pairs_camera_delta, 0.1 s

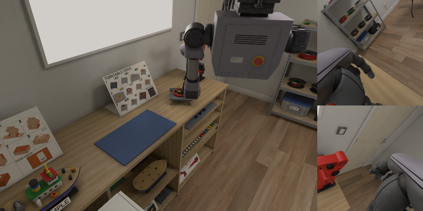R 455 -646 1449, 0 84 54, 17 -54 83, 96, tips 15 -12 123, 26 105 124, 5 106 125, -16 106 122, -40 102 103. L 281 -227 1524, 0 84 54, -88 26 -41, 32, tips 15 -14 124, 23 -78 125, 5 -44 74, -11 -40 66, -27 -38 59. Base. Camera 891, 0 -84 -54

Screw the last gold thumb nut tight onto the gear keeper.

done
